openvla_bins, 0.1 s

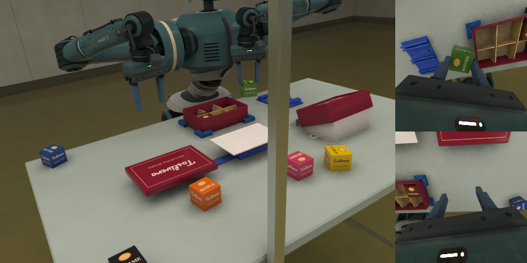R -131 -81 948, 8 90 42, -74 34 -58, 66. L 175 -178 1179, 8 90 42, -99 11 -4, 49. Base. Camera 469, -8 -90 -42

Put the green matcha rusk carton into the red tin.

128 128 128 128 128 128 154 125 129 125 130 140 134 111 128 128 128
